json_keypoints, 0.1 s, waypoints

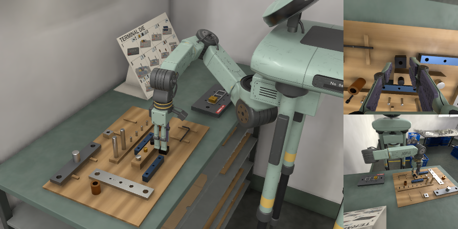R 488 188 909, 0 0 -100, -16 99 0, 40. Base. Camera -77 1091 1707, 43 -72 -54, -86 -51 1
{"arm": {"points": [488.1, 188.8, 1029.3, 492.9, 158.9, 909.5, 483.6, 217.8, 909.2]}, "base": [0.0, 0.0, 0.000]}

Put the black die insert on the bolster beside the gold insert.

{"arm": {"points": [487.5, 187.9, 1026.8, 492.3, 158.6, 906.8, 483.4, 217.6, 906.9]}, "base": [-0.5, 0.0, 0.000]}
